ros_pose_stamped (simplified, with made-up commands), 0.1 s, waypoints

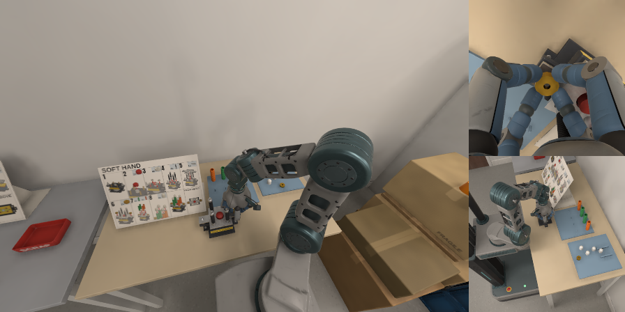R 371 78 113, 1 1 -100, 15 99 1, 24, tips 0 -21 157, 21 0 157, 0 22 157, -21 0 157. Base. Camera 22 148 748, 74 -13 -67, -17 -99 0
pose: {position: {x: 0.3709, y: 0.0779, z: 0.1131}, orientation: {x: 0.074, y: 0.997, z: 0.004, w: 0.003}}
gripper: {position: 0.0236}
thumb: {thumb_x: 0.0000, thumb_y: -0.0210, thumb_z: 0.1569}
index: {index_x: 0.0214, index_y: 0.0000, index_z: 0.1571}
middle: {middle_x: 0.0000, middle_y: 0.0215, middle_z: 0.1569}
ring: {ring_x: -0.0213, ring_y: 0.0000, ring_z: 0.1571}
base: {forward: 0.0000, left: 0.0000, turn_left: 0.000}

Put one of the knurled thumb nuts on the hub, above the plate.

pose: {position: {x: 0.3705, y: 0.0760, z: 0.1091}, orientation: {x: 0.066, y: 0.998, z: 0.023, w: -0.002}}
gripper: {position: 0.0380}
thumb: {thumb_x: 0.0000, thumb_y: -0.0333, thumb_z: 0.1570}
index: {index_x: 0.0338, index_y: 0.0000, index_z: 0.1573}
middle: {middle_x: 0.0000, middle_y: 0.0340, middle_z: 0.1571}
ring: {ring_x: -0.0336, ring_y: 0.0000, ring_z: 0.1572}
base: {forward: 0.0000, left: 0.0001, turn_left: 0.000}
